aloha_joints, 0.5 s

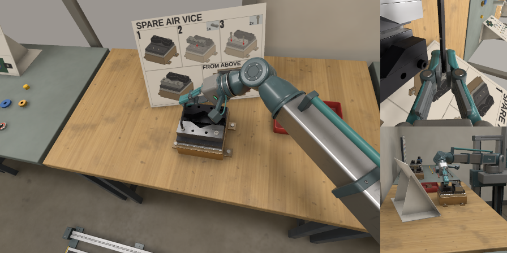R joints 47 95 162 162 51 -61 27, 781 -554 139, 86 7 -50, 50 4 86, 4. Torso joints 549. Base. Camera 610 -182 638, 23 -48 -84, -96 -24 -12
[0.816, 1.666, 0.162, 0.162, 0.884, -1.057, 0.472, 0.04, 0.549, 0.000, 0.000, 0.000]

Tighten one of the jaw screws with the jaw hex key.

[0.809, 1.668, 0.153, 0.153, 0.835, -0.980, 0.549, 0.00, 0.549, 0.000, 0.000, 0.000]
